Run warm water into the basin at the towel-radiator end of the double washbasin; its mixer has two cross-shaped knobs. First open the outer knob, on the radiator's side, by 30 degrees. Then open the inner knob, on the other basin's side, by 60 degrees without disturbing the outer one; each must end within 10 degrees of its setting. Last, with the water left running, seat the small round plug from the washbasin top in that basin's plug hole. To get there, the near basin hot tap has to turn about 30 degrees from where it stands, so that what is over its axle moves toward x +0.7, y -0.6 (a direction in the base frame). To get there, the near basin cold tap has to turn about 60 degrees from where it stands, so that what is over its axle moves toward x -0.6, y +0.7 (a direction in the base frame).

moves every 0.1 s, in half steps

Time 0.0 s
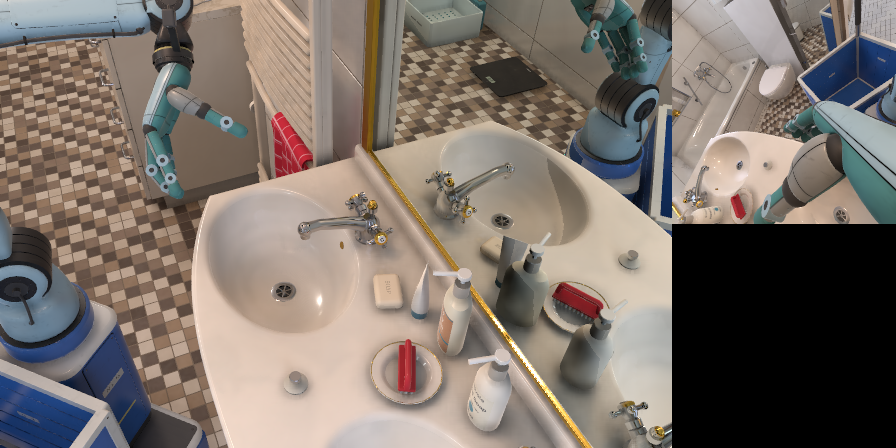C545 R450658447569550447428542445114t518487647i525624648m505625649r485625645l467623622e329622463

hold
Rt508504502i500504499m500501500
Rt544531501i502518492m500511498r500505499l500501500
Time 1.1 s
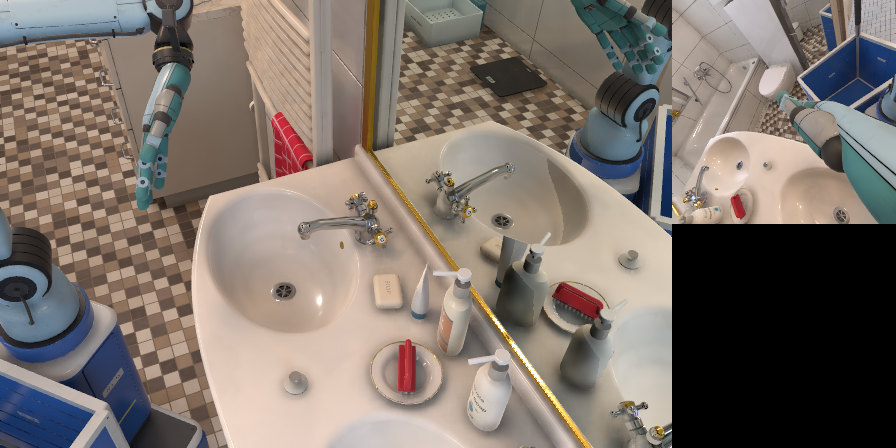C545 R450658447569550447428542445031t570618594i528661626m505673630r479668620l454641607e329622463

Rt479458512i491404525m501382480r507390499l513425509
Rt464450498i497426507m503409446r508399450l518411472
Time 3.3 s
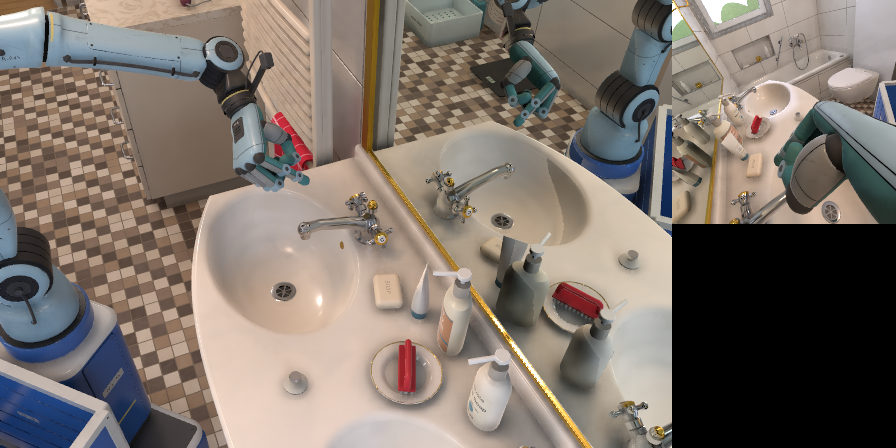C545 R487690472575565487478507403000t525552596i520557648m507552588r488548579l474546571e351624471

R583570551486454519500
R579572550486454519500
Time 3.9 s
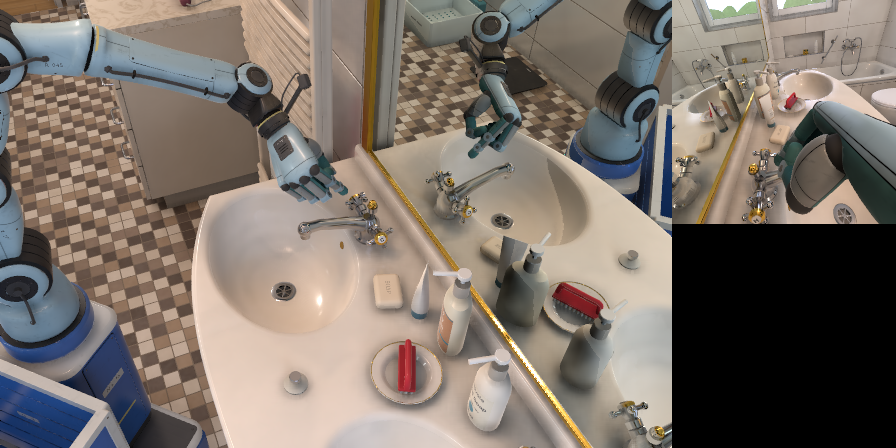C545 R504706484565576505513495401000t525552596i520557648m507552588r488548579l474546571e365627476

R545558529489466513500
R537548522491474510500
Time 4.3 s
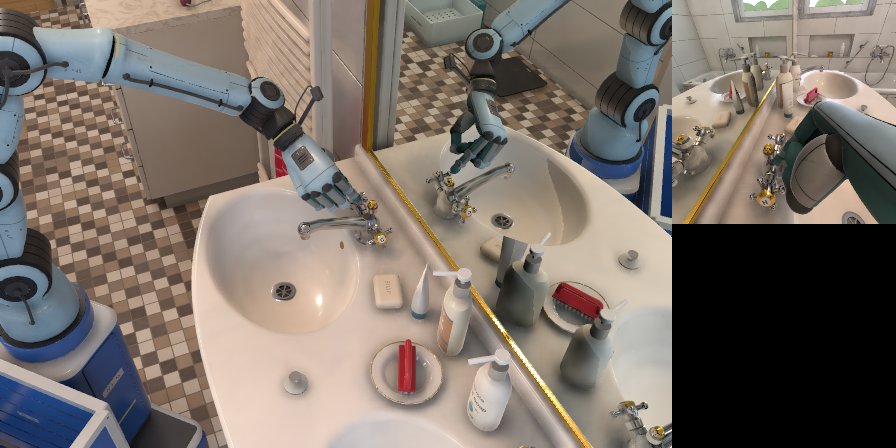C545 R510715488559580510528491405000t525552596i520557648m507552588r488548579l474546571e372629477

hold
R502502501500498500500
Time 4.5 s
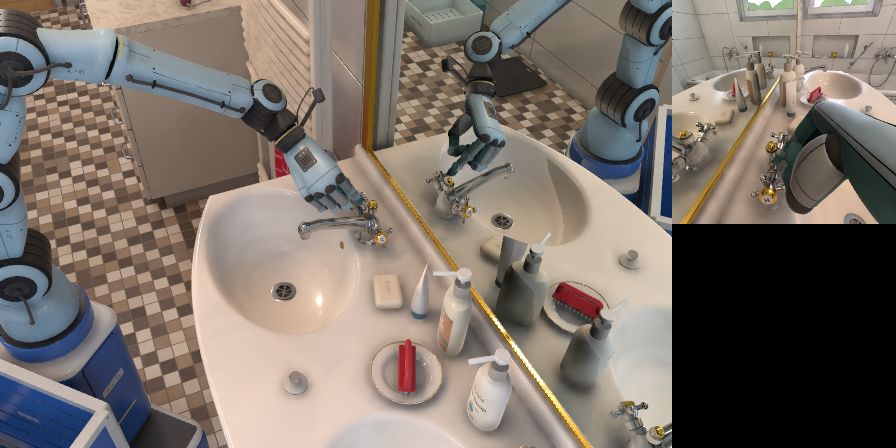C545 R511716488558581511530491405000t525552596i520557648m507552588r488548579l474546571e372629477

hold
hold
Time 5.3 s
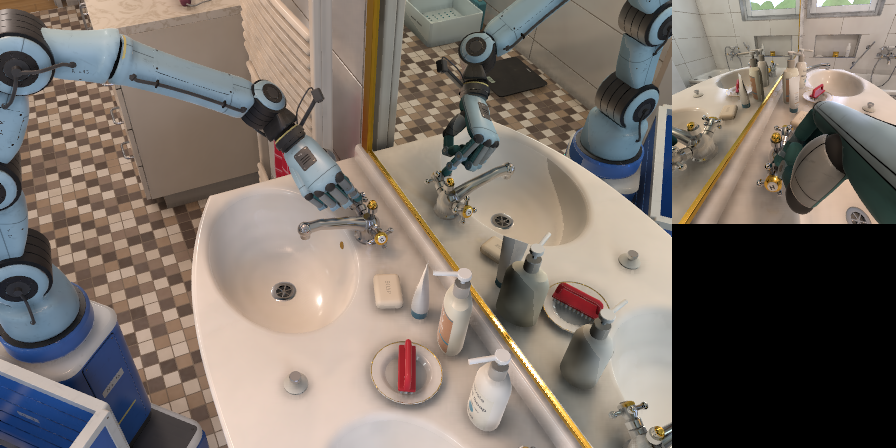C545 R511718492558581511531491405000t525552596i520557648m507552588r488548579l474546571e373629479

R510508516
R513508512
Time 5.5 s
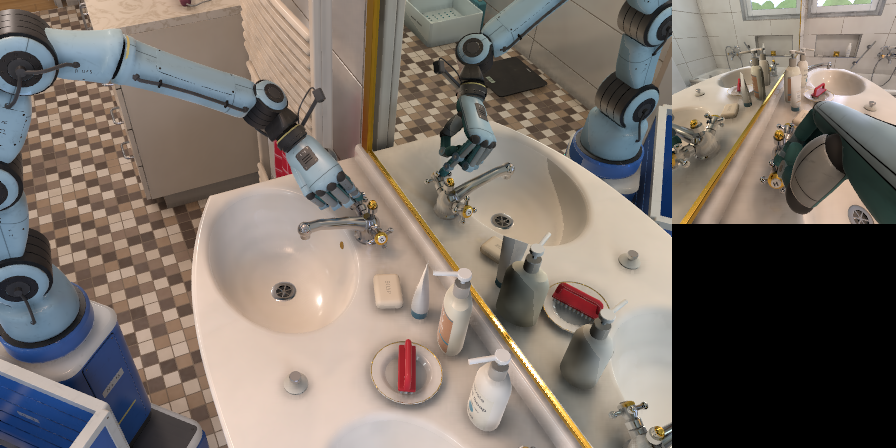C545 R512719493558581511531491405000t525552596i520557648m507552588r488548579l474546571e374630479

R513506511
R513508511
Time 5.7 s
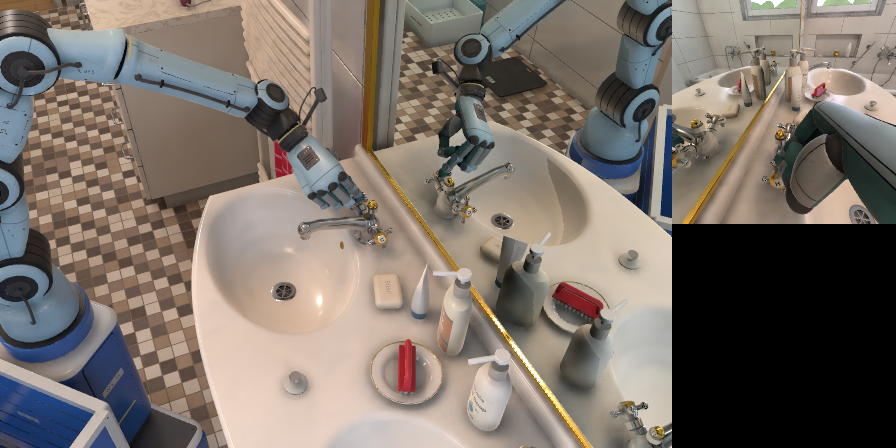C545 R512719494558581511531491405000t525552596i520558649m507552588r488548579l474546571e375630480

R515510513
R516514516
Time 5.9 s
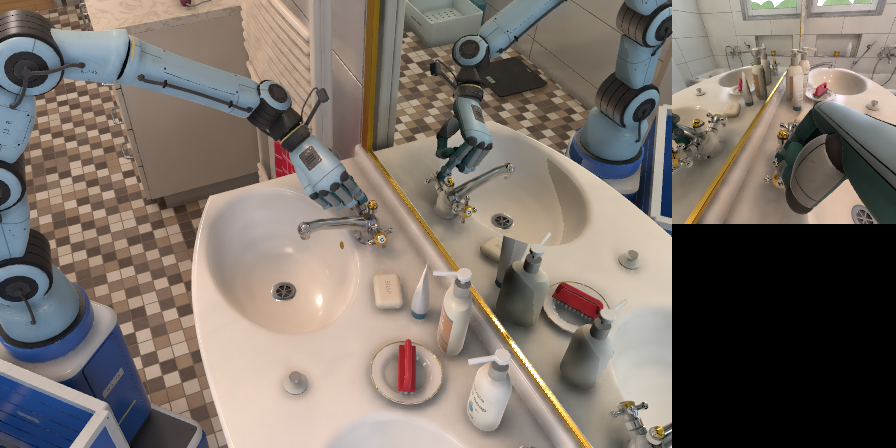C545 R513720494558581511531491405000t525552596i519563650m507552588r488548579l474546571e376630480

R512514514i501496499
hold
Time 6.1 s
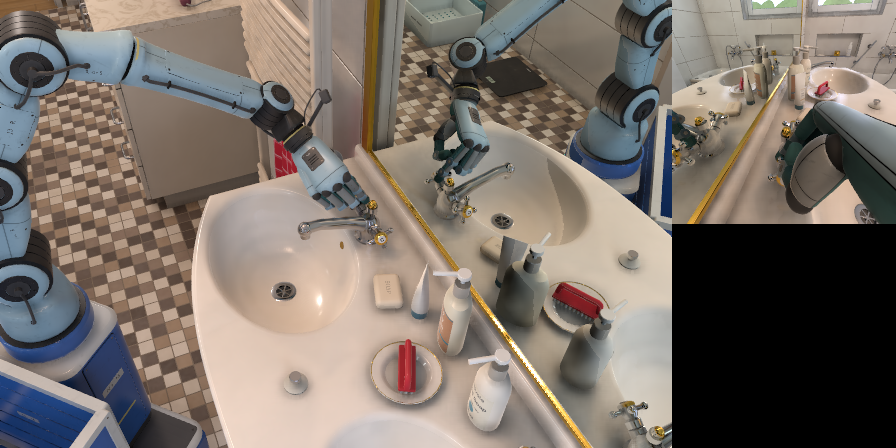C545 R514721495558581511531491405000t525552596i519564650m507552588r488548579l474546571e378631481

R504506508i501494498
Ri501493498
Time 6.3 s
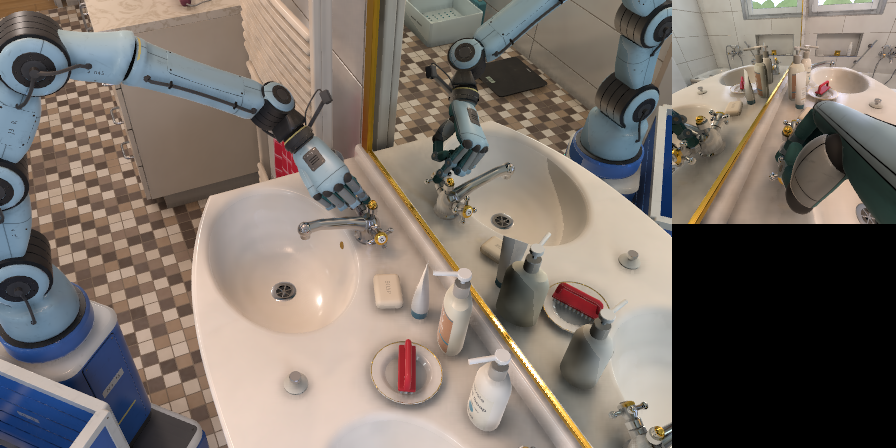C545 R515721496558581511531491405000t525552596i520564650m507552588r488548579l474546571e378631481

Ri501489497
Ri502488496
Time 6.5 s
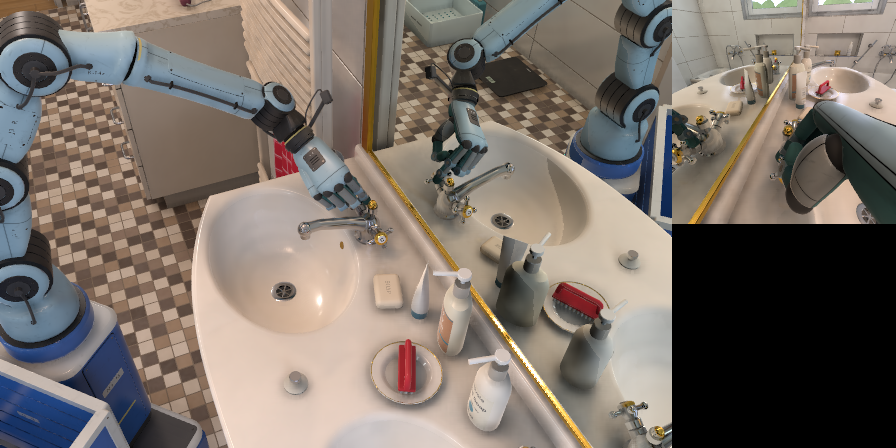C545 R515721495558581511531491405000t525552596i519564650m507552588r488548579l474546571e378631481

Ri502490497
R497498503i502488496
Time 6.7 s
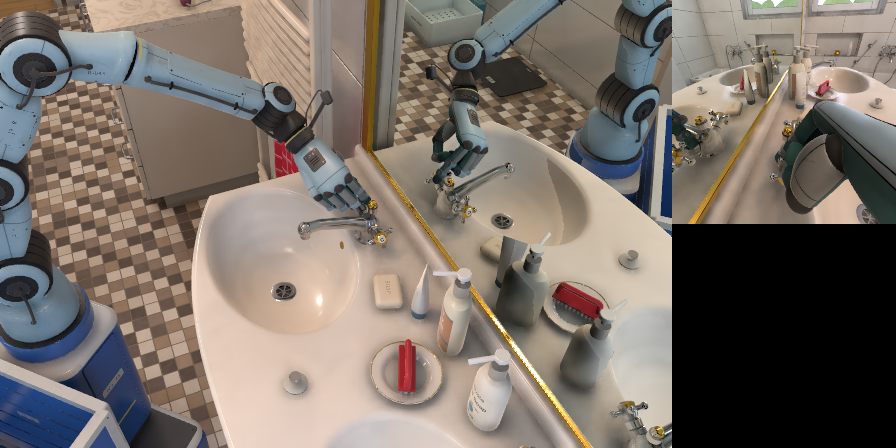C545 R515721495558581511531491405000t525552596i520562650m507552588r488548579l474546571e379631481

R492492500i502488496
R486484491i502487496
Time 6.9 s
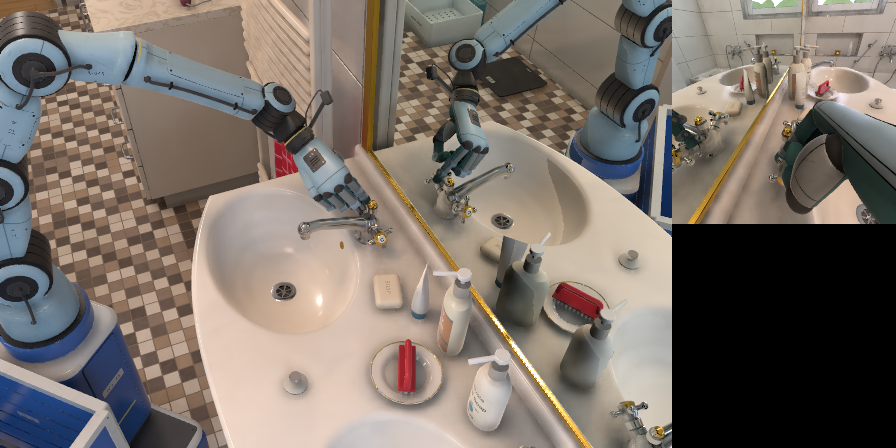C545 R515721495558581512531491405000t525552596i520561650m507552588r488548579l474546571e378631481

R479478487i502487495
R474472483i502486495
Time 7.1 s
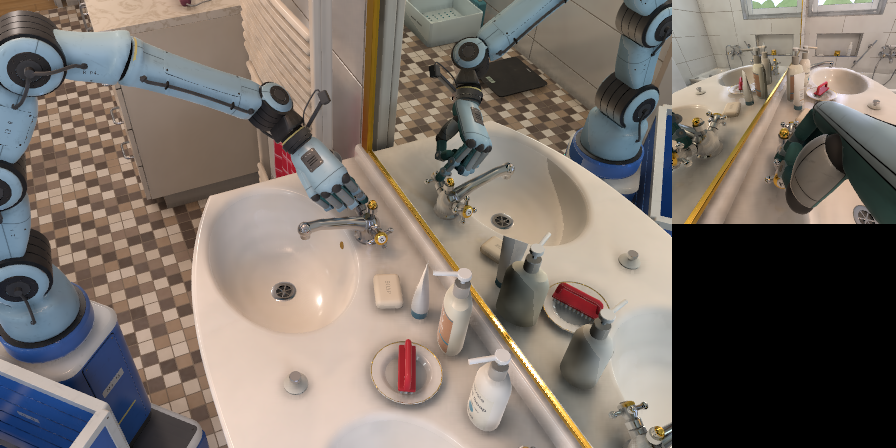C545 R513720494558581512531491405000t525552596i520560649m507552588r488548579l474546571e377631480

R471474485
R470478489i502487495
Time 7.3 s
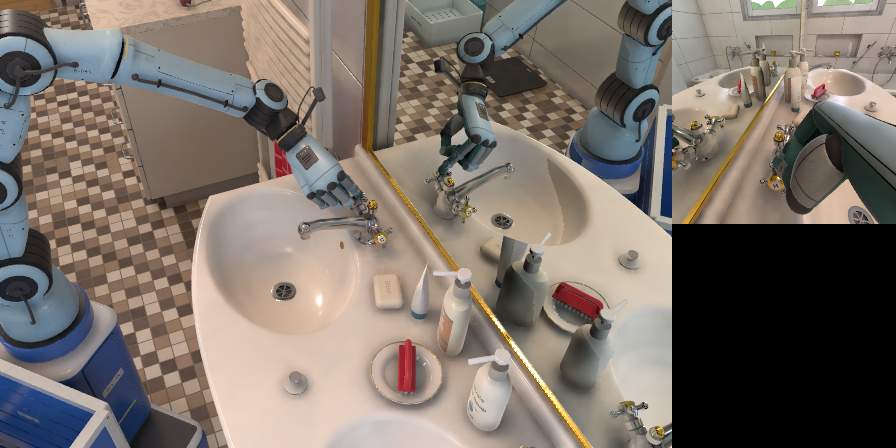C545 R511718493558580512531491406000t525552596i522551646m507552588r488548579l474546571e374630479

R478488491i501496498
Ri500502501
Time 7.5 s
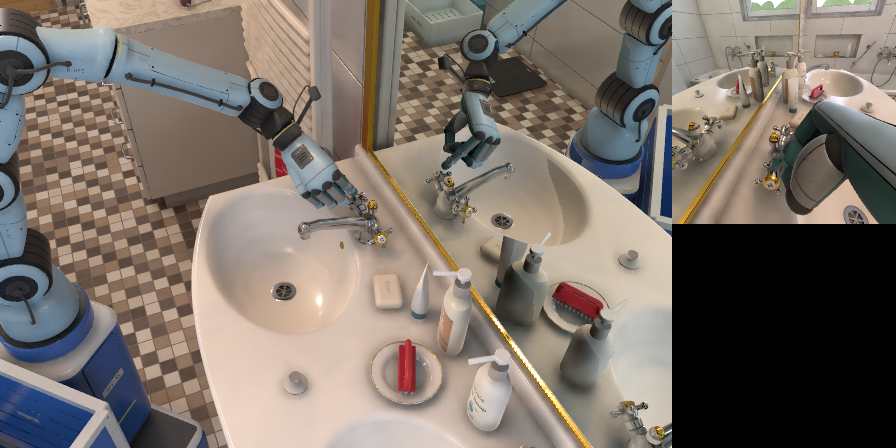C545 R509717492558581512531491405000t525552596i522549645m507552588r488548579l474546571e372629478

Ri499504502
Ri499507503
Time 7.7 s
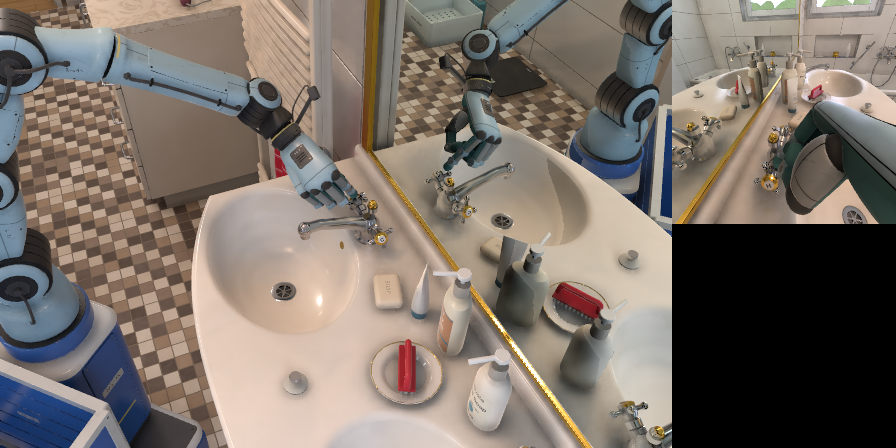C545 R509717492558581512531491405000t525552596i521553647m507552588r488548579l474546571e371629478

Ri499503501
hold
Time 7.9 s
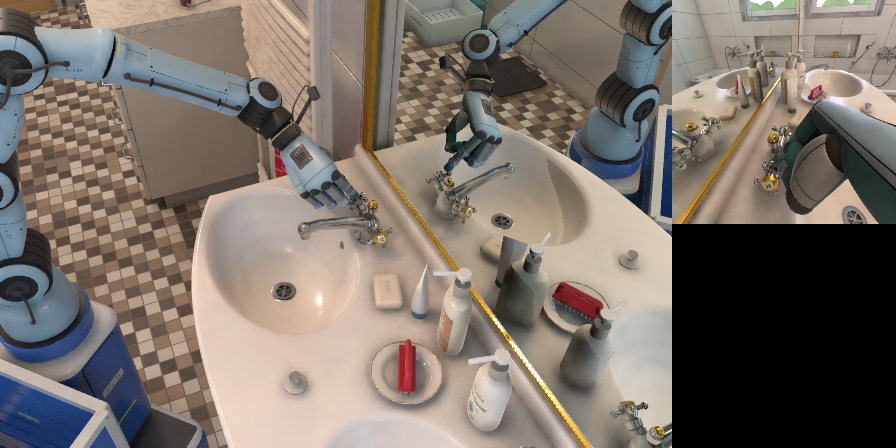C545 R509717492558581512531491405000t525552596i521555648m507552588r488548579l474546571e371629478

R500500500i499502501
R508506502
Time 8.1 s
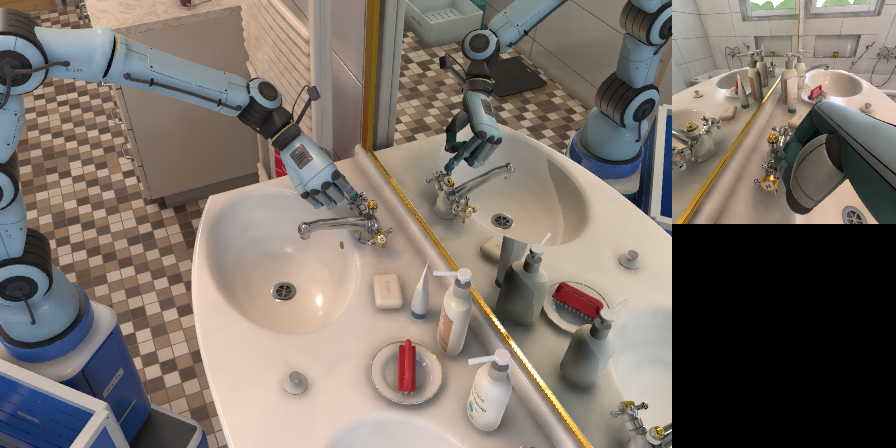C545 R509717492558581512531491405000t525552596i521556648m507552588r488548579l474546571e371629478

R513512504
R518516508
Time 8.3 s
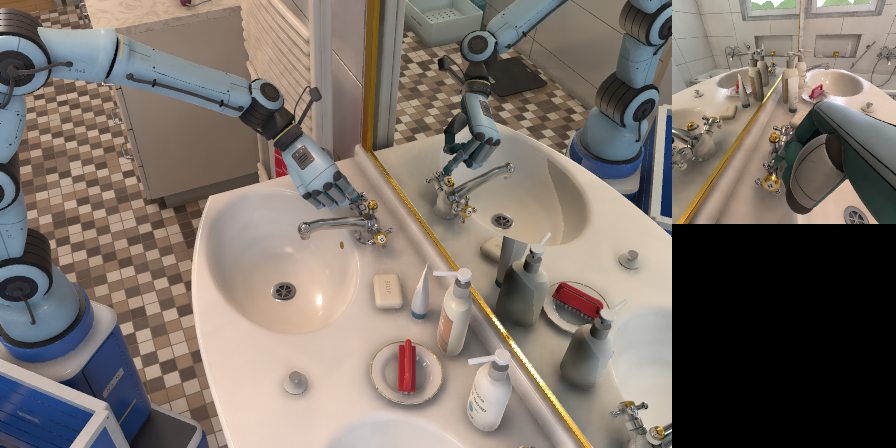C545 R510718492558581512531491405000t525552596i520557648m507552588r488548579l474546571e372629478

R518512510
R517510512
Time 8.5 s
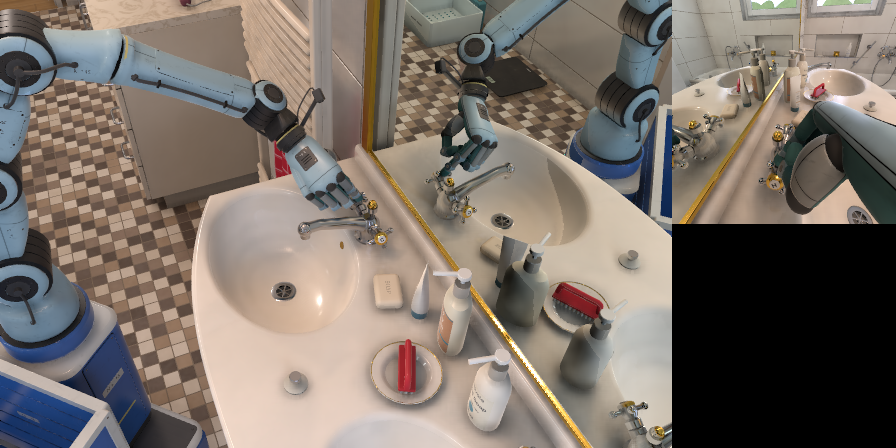C545 R511719493558581512531491405000t525552596i520557648m507552588r488548579l474546571e374630479

R515508511
R513508511i500499500
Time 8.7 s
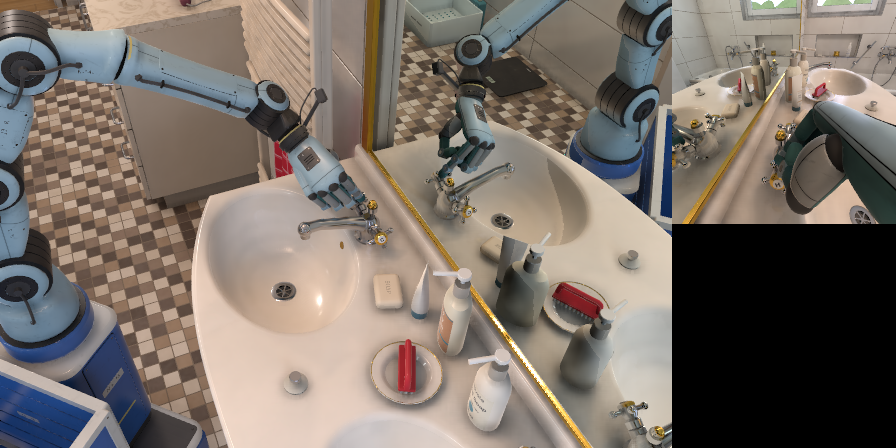C545 R512719493558581511531491405000t525552596i520559649m507552588r488548579l474546571e375630480

R513510512
R513512512
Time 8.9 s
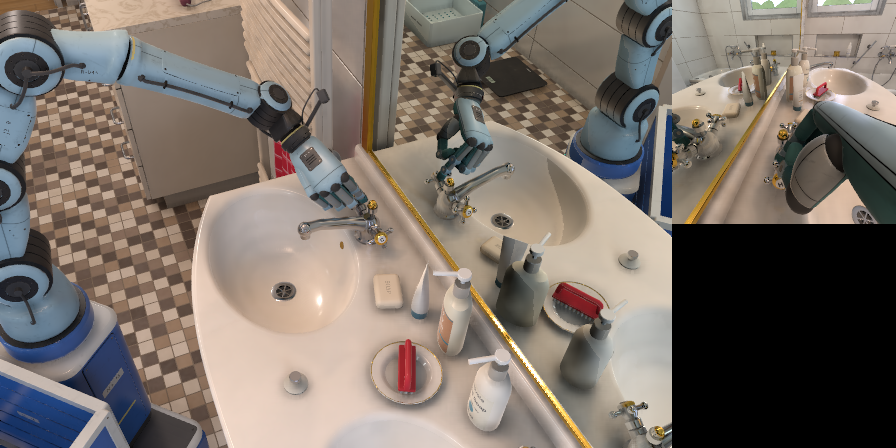C545 R513720494558581511531491405000t525552596i520561649m507552588r488548579l474546571e376631480

R512512514
Ri501494498
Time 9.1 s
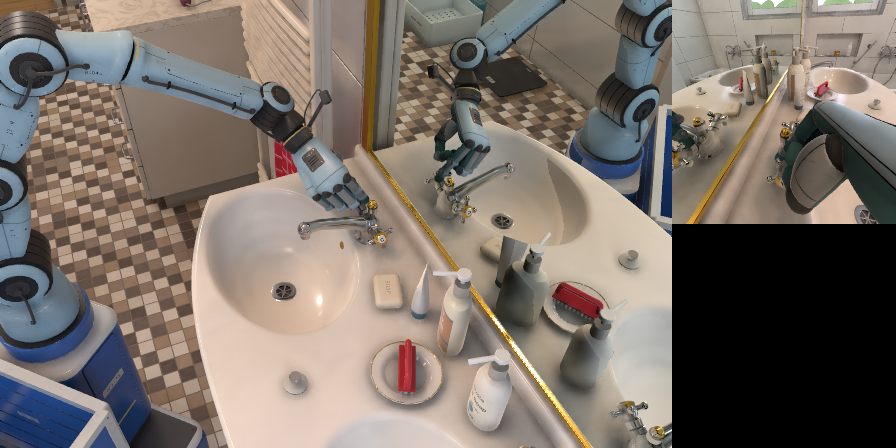C545 R514721495558581511531491405000t525552596i520561649m507552588r488548579l474546571e378631481

R503506509i501493498
Ri501492498
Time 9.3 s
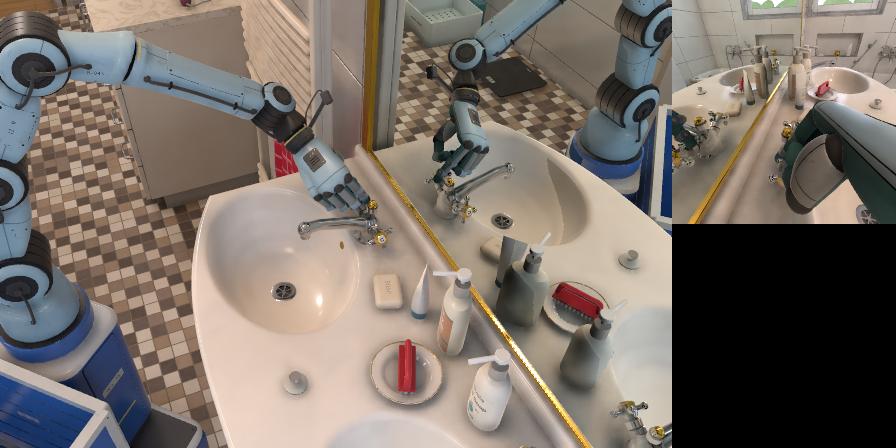C545 R515721495558581511531491405000t525552596i520561649m507552588r488548579l474546571e378631481

R500502506i502491497
hold
Ri502490497
R498500506i501490497
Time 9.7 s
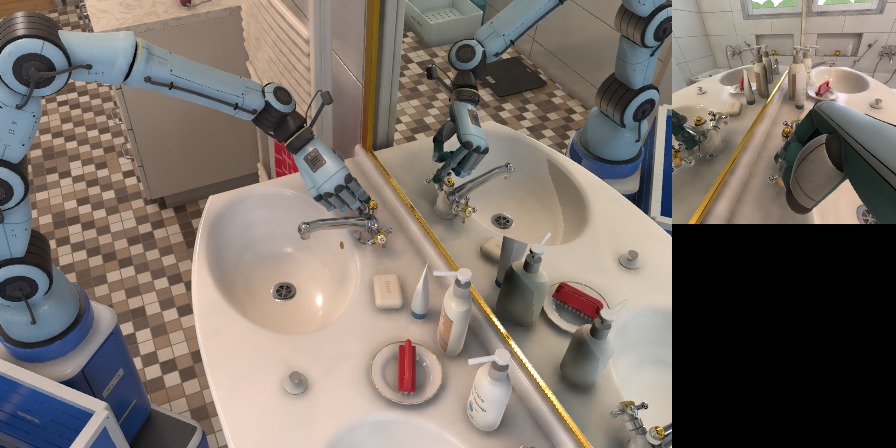C545 R515721495558581511531491405000t525552596i521560649m507552588r488548579l474546571e378631481

R494494500i501489496
R487488494i501488496
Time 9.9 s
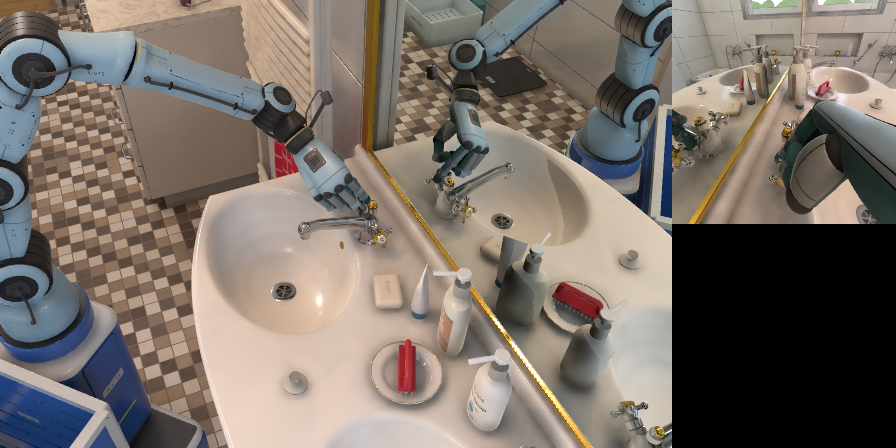C545 R515721495558581512531491405000t525552596i520560649m507552588r488548579l474546571e378631481

R480482490
R476478488i502488496
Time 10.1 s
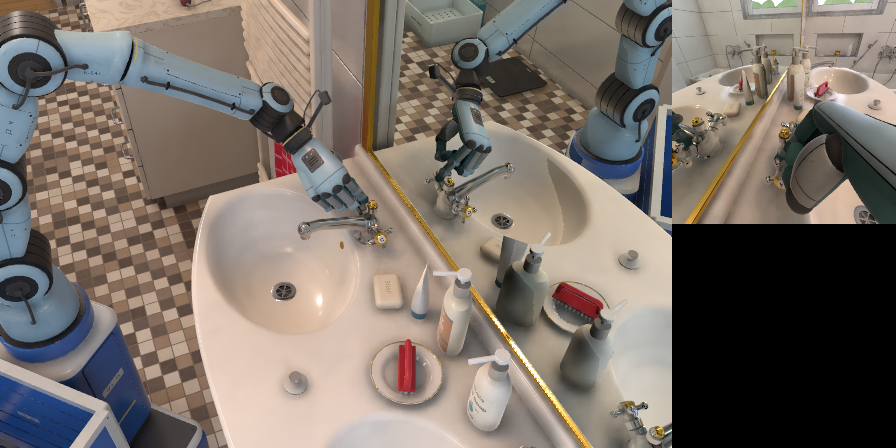C545 R513720494558581512531491405000t525552596i520559649m507552588r488548579l474546571e377631480

R473480492i502488495
R476486495
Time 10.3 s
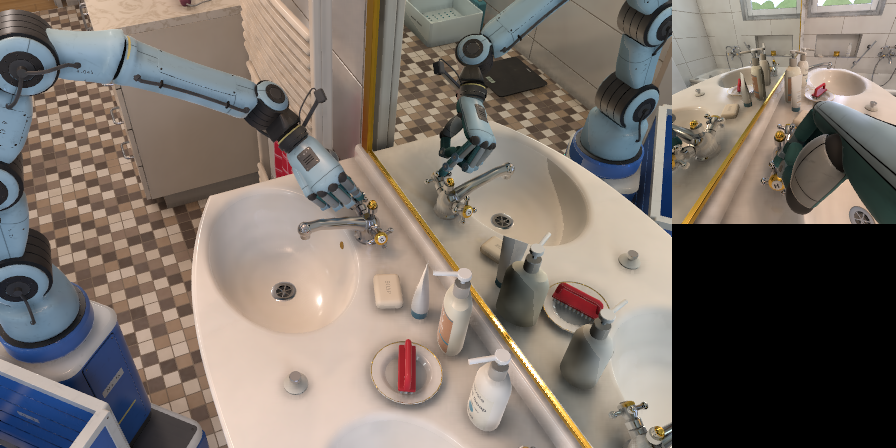C545 R511718493558581512531491405000t525552596i522551646m507552588r488548579l474546571e375630479

R482494498
Ri500499500
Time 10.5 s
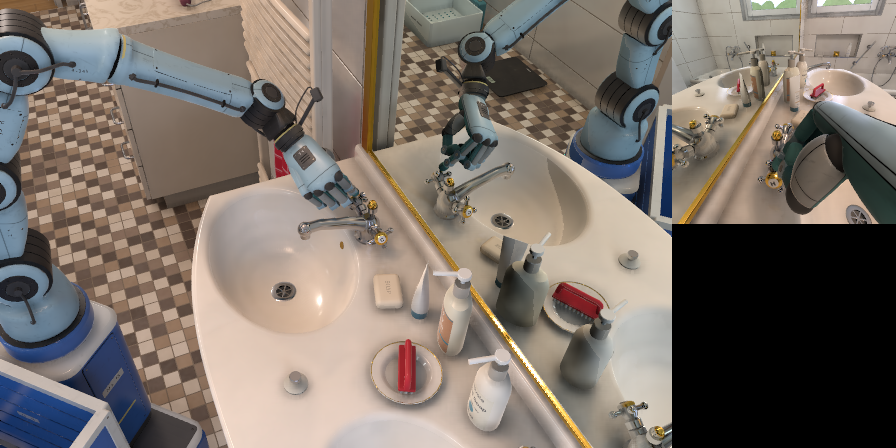C545 R510718493558581512531491405000t525552596i522548644m507552588r488548579l474546571e373629479

R496498499i499505502
Ri499506502
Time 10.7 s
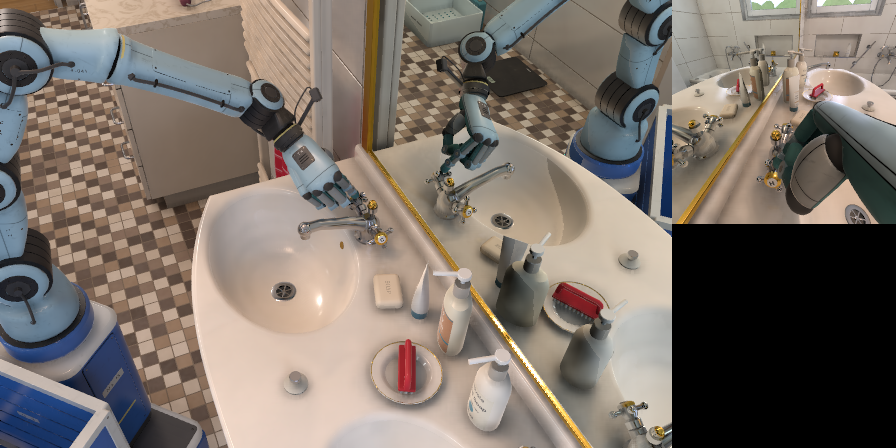C545 R510718493558581512531491405000t525552596i521552647m507552588r488548579l474546571e373629479

hold
Ri499505502
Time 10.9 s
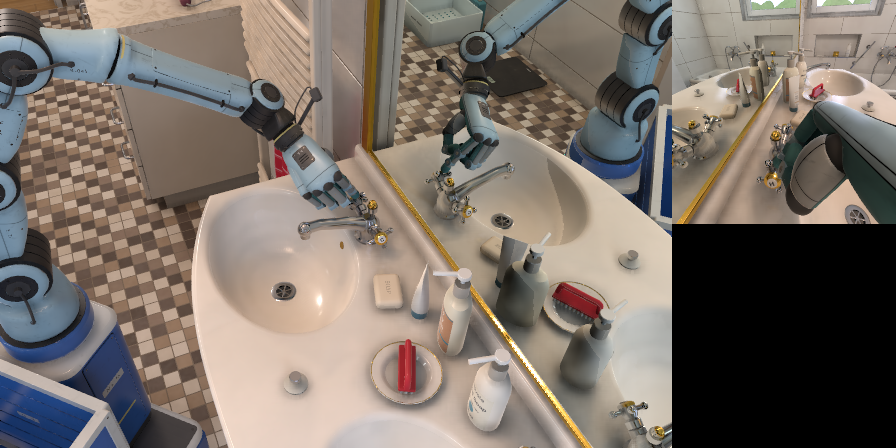C545 R510718493558581512531491405000t525551596i521553647m507552588r488548579l474546571e373629479

R500500500
R503502503i500502501
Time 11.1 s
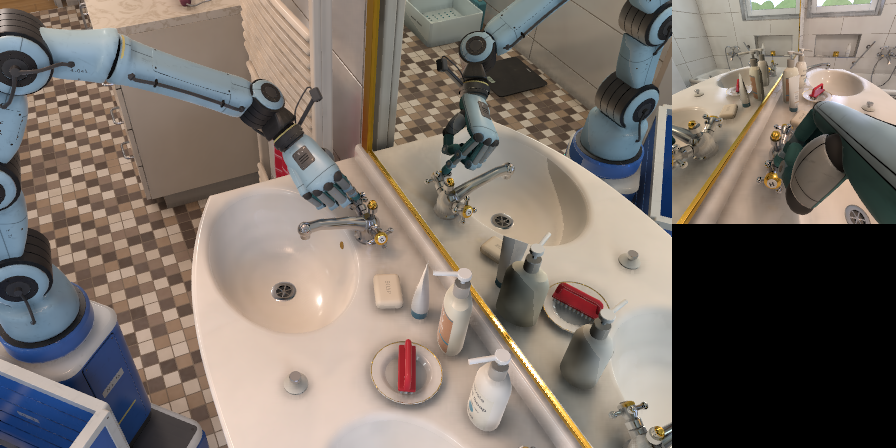C545 R510718493558581512531491405000t525552596i521556648m507552588r488548579l474546571e373629479

R505502504i500501500
R509504505
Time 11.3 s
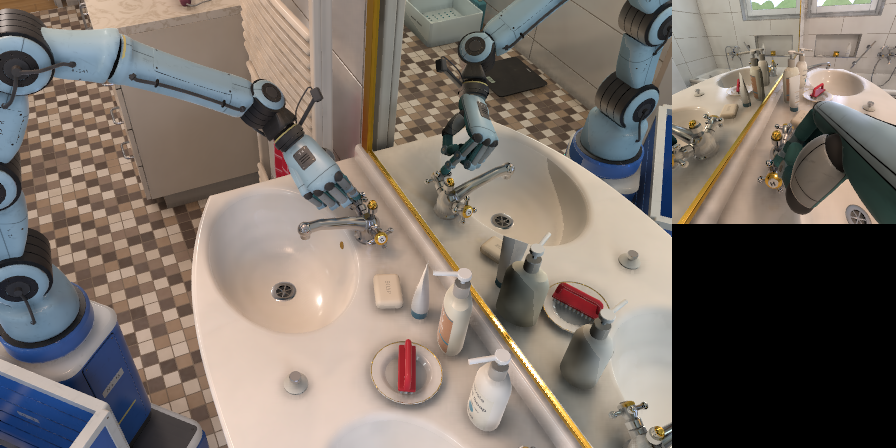C545 R510718493558581512531491405000t525552596i521556648m507552588r488548579l474546571e373629479

R509504505
R510504507i500499500
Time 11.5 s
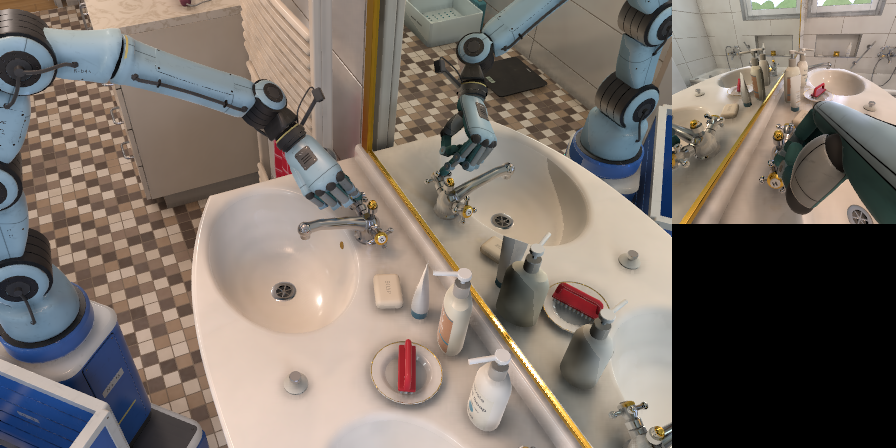C545 R511719493558581512531491405000t525552596i521557648m507552588r488548579l474546571e374630479

R508504507
hold
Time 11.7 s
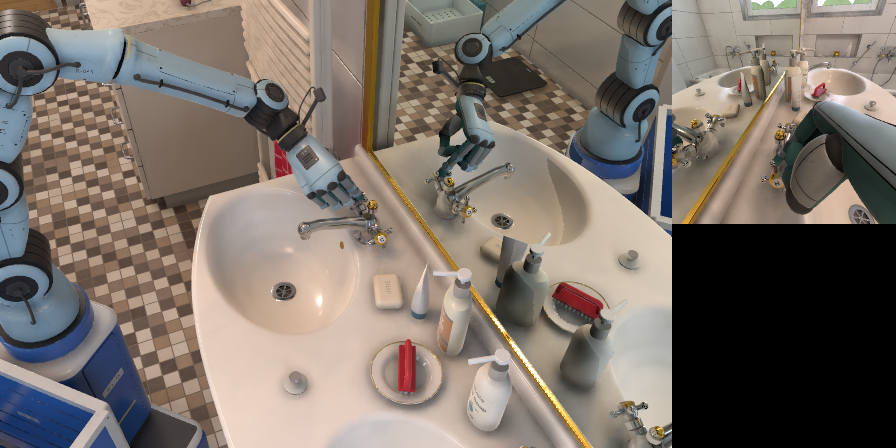C545 R512719494558581511531491405000t525552596i521556648m507552588r488548579l474546571e375630480

Ri500501500
hold
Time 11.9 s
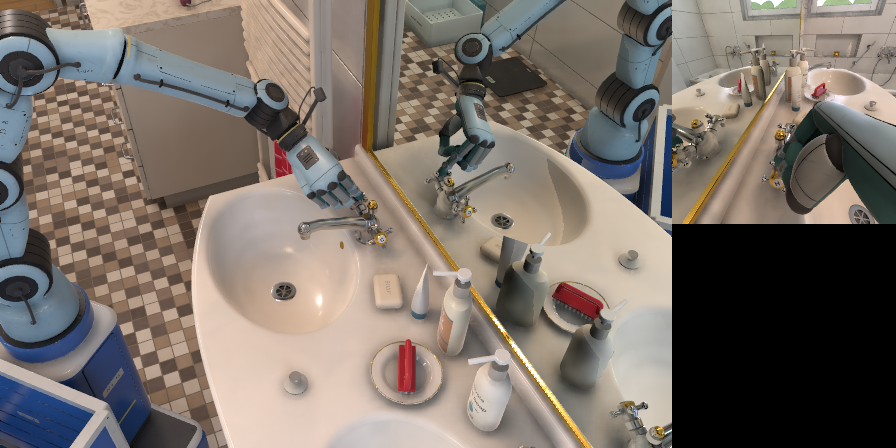C545 R512719494558581511531491405000t525552596i521556648m507552588r488548579l474546571e375630480

hold
R505504506i500503501
R508504509
R510506509i499503501
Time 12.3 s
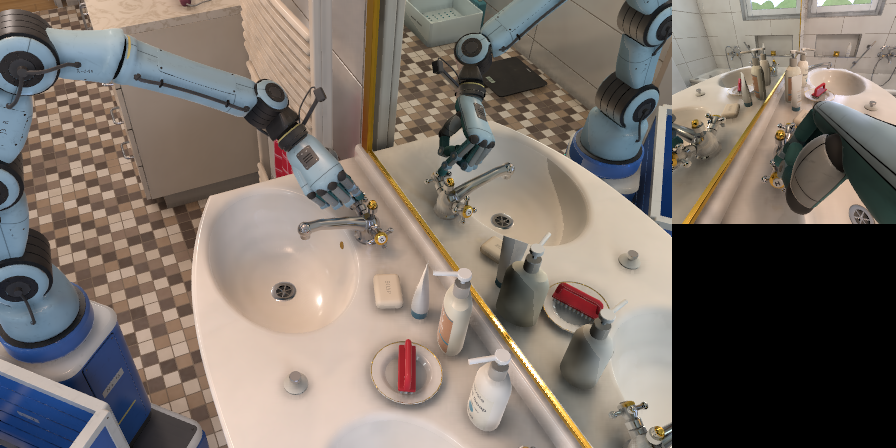C545 R512719494558581511531491405000t525552596i521557648m507552588r488548579l474546571e375630480

R512508510
R512508510
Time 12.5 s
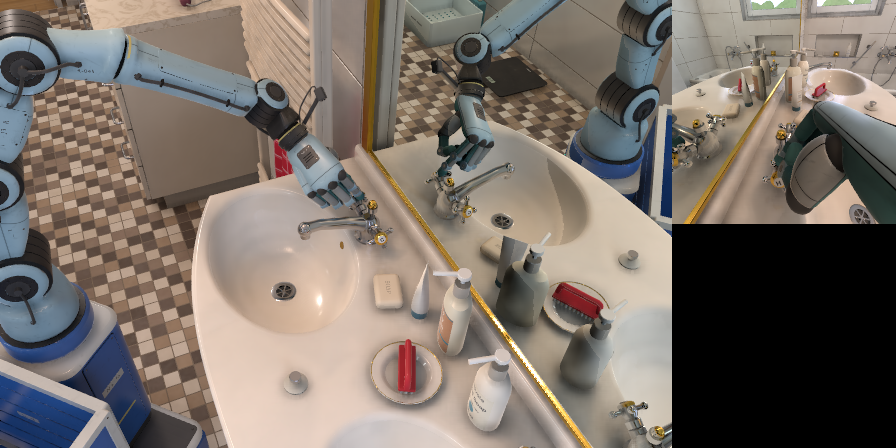C545 R512719494558581511531491405000t525552596i520558649m507552588r488548579l474546571e375630480

hold
hold
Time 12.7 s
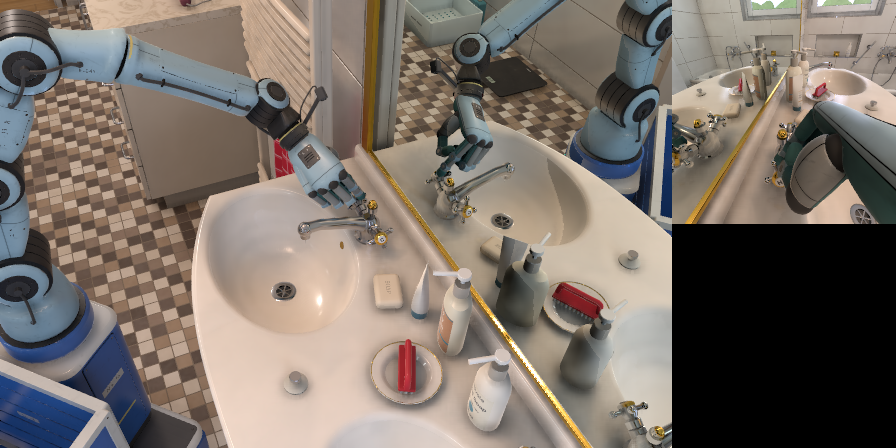C545 R512719495558581511531491405000t525552596i520559649m507552588r488548579l474546571e376630480

Ri500499500
hold
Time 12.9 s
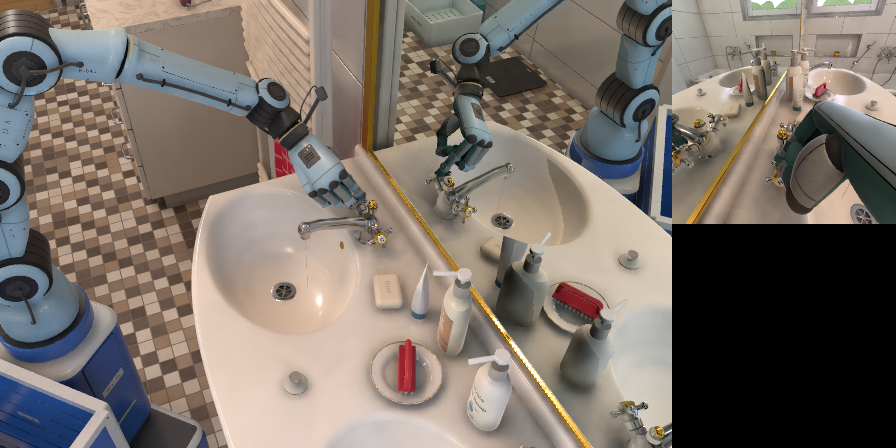C545 R512719495558581511531491405000t525552596i520559649m507552588r488548579l474546571e376630480

hold
Ri500498499
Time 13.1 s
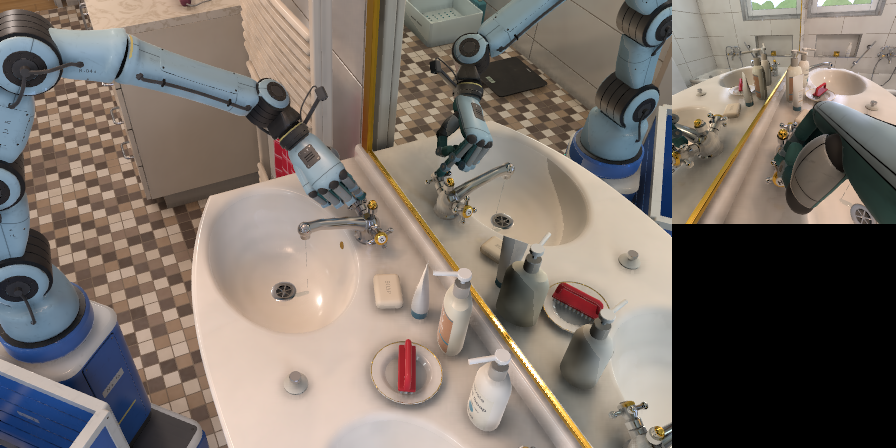C545 R512719495558581511531491405000t525552596i520559649m507552588r488548579l474546571e376630480

hold
Ri500497499
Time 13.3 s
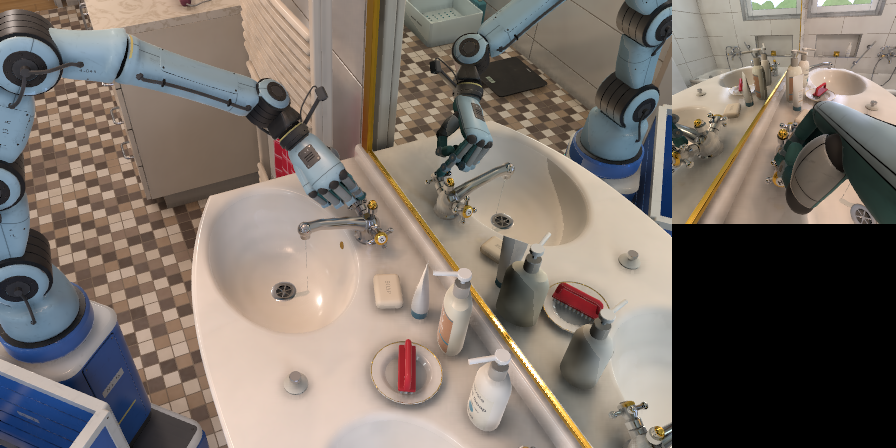C545 R512719495558581511531491405000t525552596i520559649m507552588r488548579l474546571e376630480

Ri501495499
Ri501495498
